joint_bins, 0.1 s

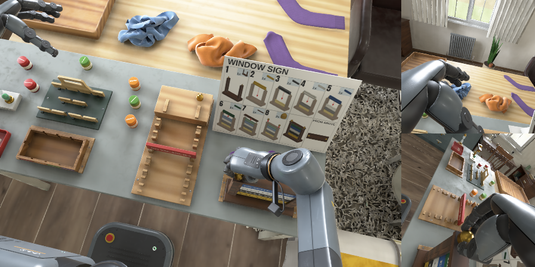R joints 60 116 -94 104 -30 57 77, 398 -407 1079, -1 -1 -100, 31 95 -1, 17, tips 16 29 123, 25 63 125, 6 63 124, -13 42 57. L joints 47 57 -14 113 -119 75 -96, 576 80 1317, 24 -70 -67, -94 -35 3, 96, tips 17 13 122, 29 -106 123, 6 -107 125, -18 -107 121. Torso joints 777. Base. Camera 197 -344 1858, 35 8 -93, 21 -98 0

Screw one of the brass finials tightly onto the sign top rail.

125 135 128 137 130 112 142 5 128 128 128 128 128 128 128 128 128 128 128 128 128 128 128 128 128 128 128 255 128 128 128 128 128 128 128 128 128 128 128 128 128 128 128 128
